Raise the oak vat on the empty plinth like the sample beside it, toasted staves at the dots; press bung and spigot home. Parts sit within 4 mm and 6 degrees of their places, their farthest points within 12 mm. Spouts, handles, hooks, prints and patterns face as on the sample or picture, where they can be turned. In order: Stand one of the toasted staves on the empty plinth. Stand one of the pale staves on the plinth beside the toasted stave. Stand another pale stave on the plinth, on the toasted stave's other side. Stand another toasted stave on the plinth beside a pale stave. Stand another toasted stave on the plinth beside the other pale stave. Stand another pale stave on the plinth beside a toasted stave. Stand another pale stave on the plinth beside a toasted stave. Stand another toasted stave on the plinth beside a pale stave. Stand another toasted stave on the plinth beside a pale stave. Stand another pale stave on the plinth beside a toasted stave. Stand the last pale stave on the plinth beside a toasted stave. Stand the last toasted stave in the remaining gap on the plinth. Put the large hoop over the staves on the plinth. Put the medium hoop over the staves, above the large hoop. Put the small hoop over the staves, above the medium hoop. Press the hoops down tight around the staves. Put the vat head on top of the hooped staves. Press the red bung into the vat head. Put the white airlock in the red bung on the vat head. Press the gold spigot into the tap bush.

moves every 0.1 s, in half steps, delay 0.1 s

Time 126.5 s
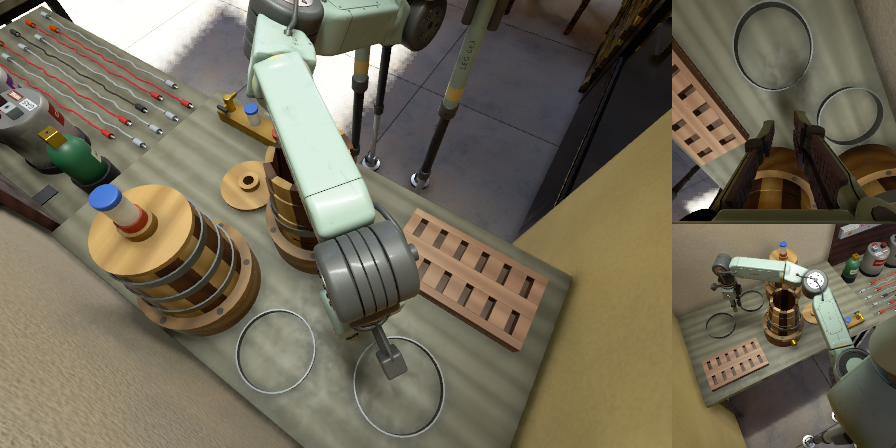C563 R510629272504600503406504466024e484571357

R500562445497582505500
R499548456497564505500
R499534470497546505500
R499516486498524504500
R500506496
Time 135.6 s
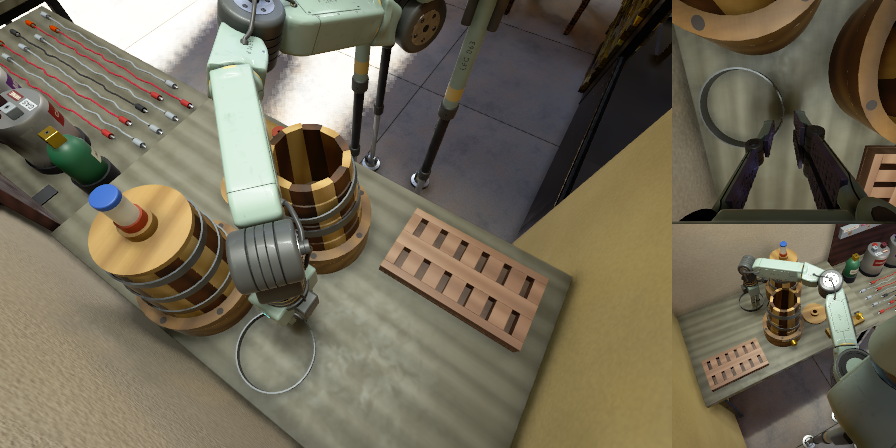C563 R484644281500600500555500583024e469579370

Re518454501
Re526442498
Re531444497
Re532448495
Re532454495
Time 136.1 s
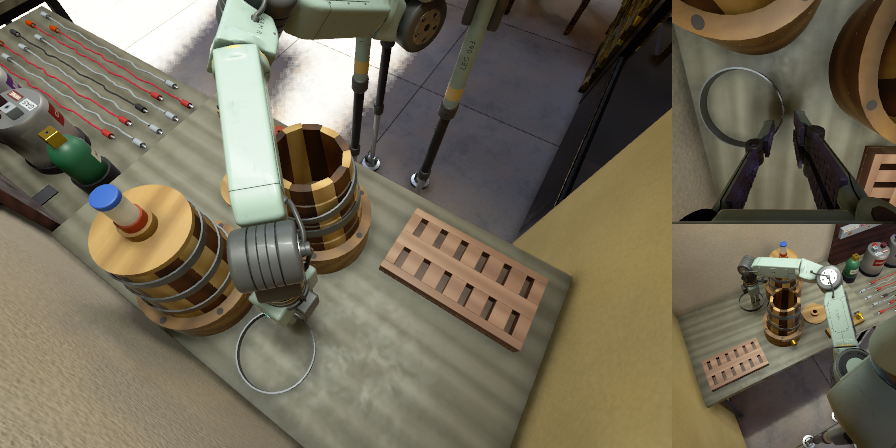C563 R484644281500600500555500583024e474568370

Re525466496
hold
hold
hold
R498522499e489518499
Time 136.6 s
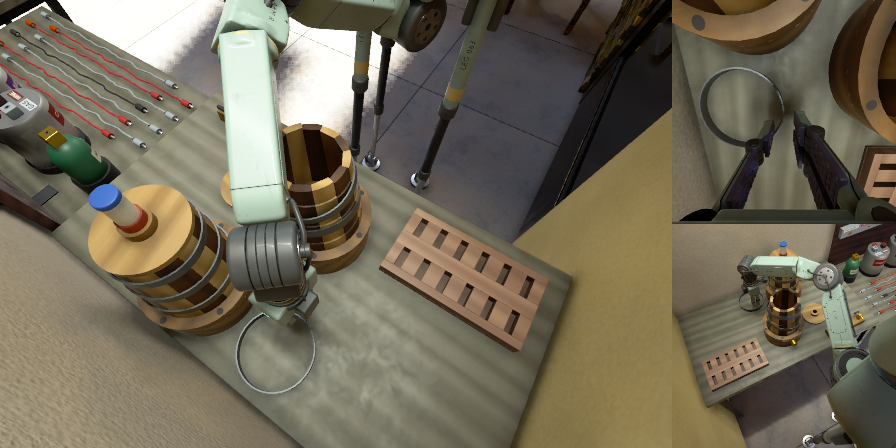C563 R484644281500600500555500583024e479562369

R498544499e480538496
R498558499e475548495
R498554499e477548496
R500548500e479546497
R500540500e480544498
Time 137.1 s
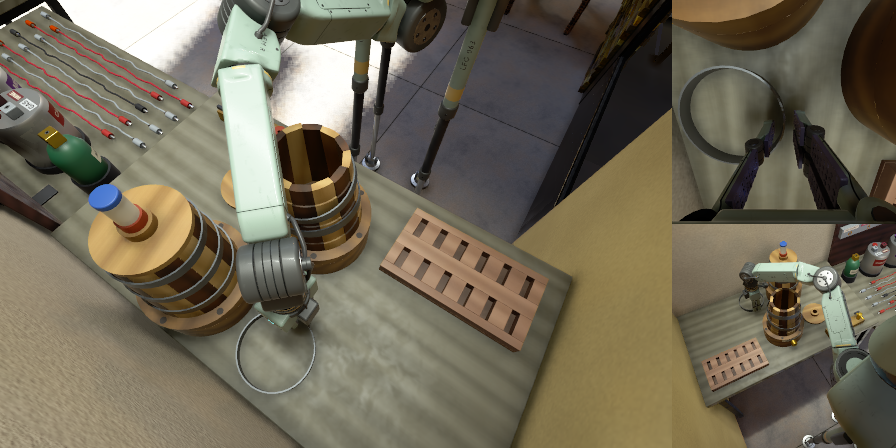C563 R483655281500600500555500583024e474570368

R500524500
hold
hold
R500498500500500500476
hold
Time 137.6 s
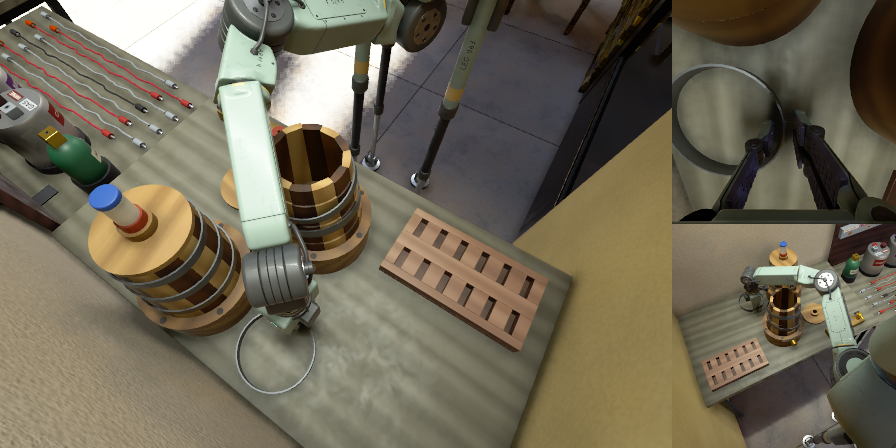C563 R483659281500600500555500583024e472576368

hold
R500500500
hold
hold
hold
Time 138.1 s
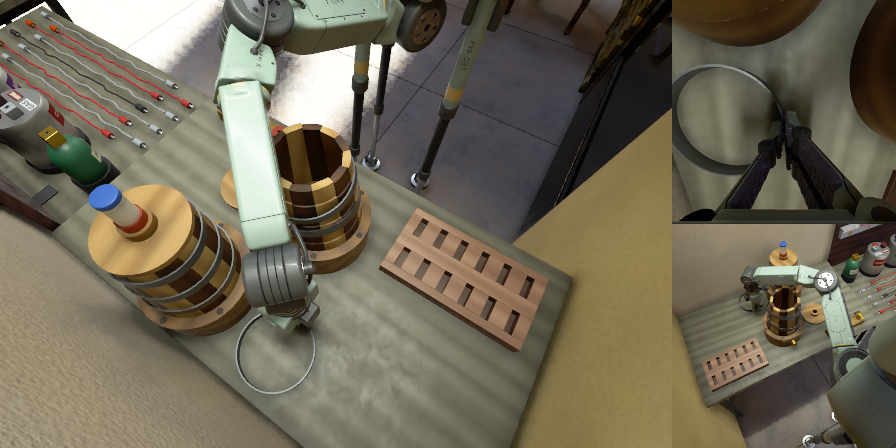C563 R483659281500600500555500583002e472576368

hold
hold
hold
hold
hold
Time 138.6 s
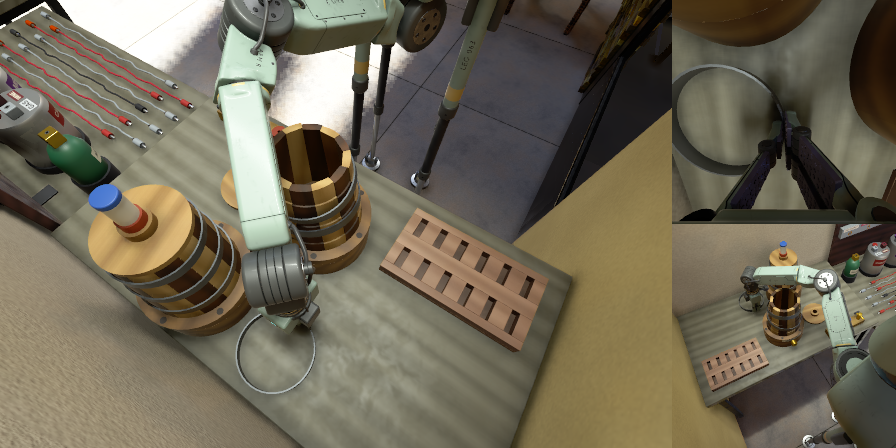C563 R483659281500600500555500583001e472576368

R504472502
R510438508
R517402514497500501500e490474526
R526382523e477494533
R523374529497500501500e477496533
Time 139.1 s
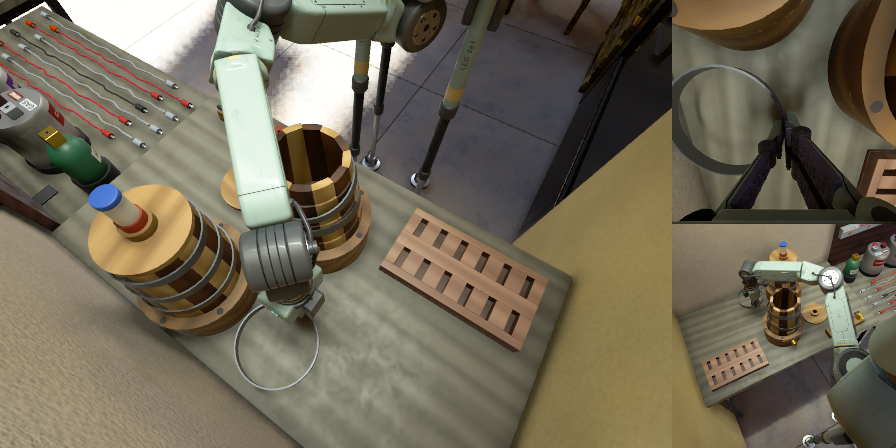C563 R486648282500600499555500583001e471572371

R520370534e486486529
R516370541499500502500e492474530
R516372545498500504500e495470534
R516376554e498460540
R516382566497500501500
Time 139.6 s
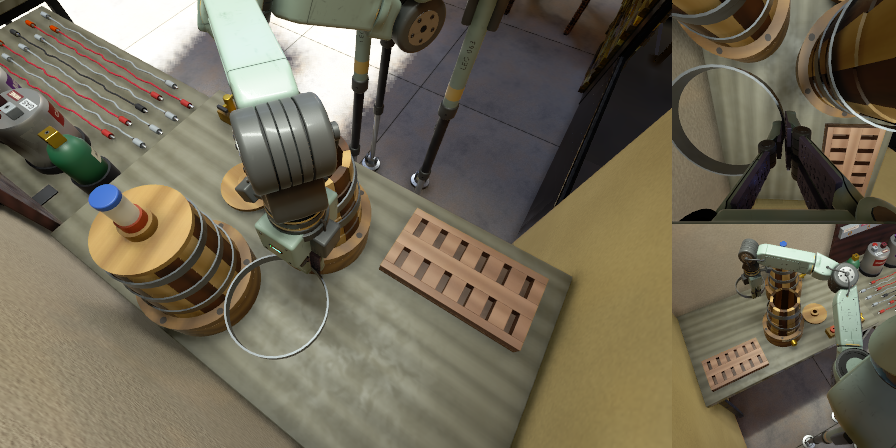C563 R491611293498600496555504583001e467567379

R515396584497500501500
R519416602
R519450618499500502500
R521476628499500502500e475488607
R520498632499500502500e473504611
